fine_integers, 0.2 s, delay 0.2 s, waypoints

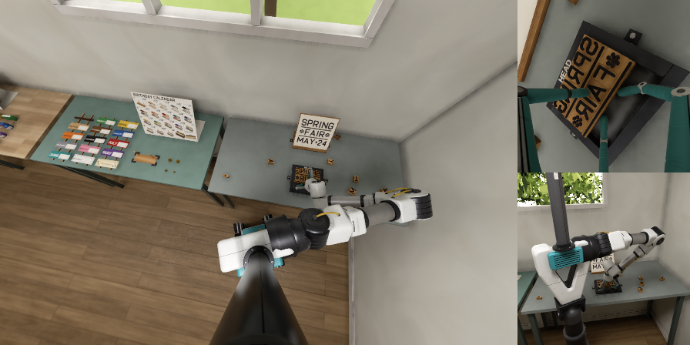R 307 -419 10, 38 -18 -91, -83 37 -42, 57, tips 0 -35 179, 30 17 180, -30 17 179. Base. Camera 29 -24 1123, 36 -8 -93, -24 -97 -1
30699,-41914,1004,-15592,23997,-5327,5688,0,-3491,17928,3021,1749,17975,-3003,1739,17936,0,0,0

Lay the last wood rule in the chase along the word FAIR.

30875,-42008,972,-15597,23988,-5331,5571,0,-3486,17933,3012,1530,17963,-2926,1545,17886,14,7,6
